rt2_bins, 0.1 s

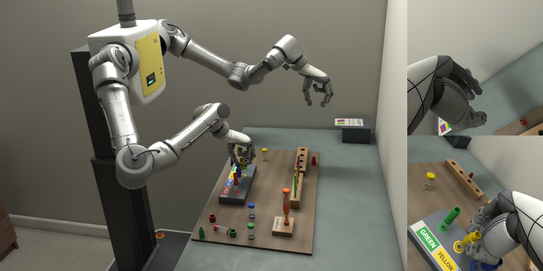R 488 -140 98, 2 1 -100, 94 34 2, 12, tips 16 34 134, 26 64 135, 7 62 135, -11 46 61. L 740 61 257, 1 0 -100, -100 1 -1, 30, tips 15 -28 134, 26 -73 135, 7 -74 135, -11 -44 71. Camera 770 -1354 793, -29 86 -42, 95 28 -10

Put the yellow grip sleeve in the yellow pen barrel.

0 128 128 128 128 128 128 222 128 128 128 128 129 129 127 129 128 128 128 128 128 128 128 128 128 128 182 128 128 128 128 128 128 128 128 128 128 128 128
